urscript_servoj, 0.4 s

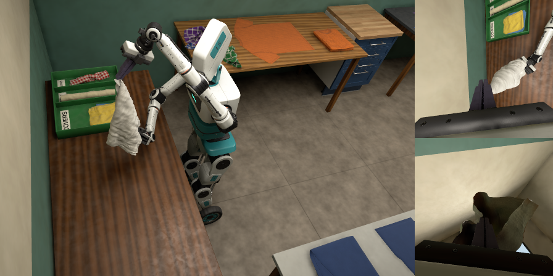R joints 49 4 -81 73 73 61 -36, 547 134 355, 54 41 74, -61 80 0, 2. L joints 146 -3 -109 16 120 -104 117, 547 106 689, 56 -9 -83, -83 -10 -55, 2. Torso joints 396. Base. Camera 687 1254 1606, -31 -59 -74, -93 34 12
servoj([0.8526, 0.0651, -1.4216, 1.2663, 1.2674, 1.0712, -0.6249]) # right
rq_move(252) # right
servoj([2.5553, -0.0526, -1.8982, 0.2871, 2.0968, -1.8230, 2.0355]) # left
rq_move(252) # left
set_torso([0.396])
set_base([0.000, 0.000, 0.0000])

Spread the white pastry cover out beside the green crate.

rq_move(255) # right
servoj([2.5557, -0.0519, -1.8982, 0.2887, 2.0968, -1.8225, 2.0375]) # left
rq_move(253) # left
set_base([0.000, 0.000, -0.0004])
